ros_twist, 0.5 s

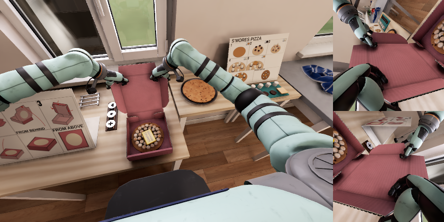R 560 -92 1067, 29 -17 -94, 31 95 -8, 17, tips 10 18 91, 15 58 91, 5 37 57. L 562 114 1067, 31 16 -94, -28 96 7, 23, tips 13 -15 90, 14 -63 92, 5 -37 62. Base. Head -12 52. Camera 83 -16 1479, 58 -13 -81, -21 -98 1

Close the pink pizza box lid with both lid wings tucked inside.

right_twist: {linear: {x: 0.000, y: -0.001, z: -0.001}, angular: {x: -0.01, y: 0.00, z: -0.01}}
right_gripper: {position: 0.016}
right_thumb: {thumb_x: 0.000, thumb_y: 0.003, thumb_z: 0.000}
right_index: {index_x: -0.001, index_y: -0.002, index_z: 0.000}
right_middle: {middle_x: 0.001, middle_y: 0.000, middle_z: 0.003}
left_twist: {linear: {x: -0.001, y: 0.000, z: 0.001}, angular: {x: 0.00, y: 0.00, z: 0.02}}
left_gripper: {position: 0.022}
left_thumb: {thumb_x: -0.004, thumb_y: 0.000, thumb_z: 0.001}
left_index: {index_x: 0.002, index_y: 0.011, index_z: 0.001}
left_middle: {middle_x: 0.000, middle_y: 0.001, middle_z: 0.002}
cmd_vel: {linear: {x: 0.000, y: 0.000}, angular: {z: 0.000}}
head: {pan: 0.00, tilt: 0.00}
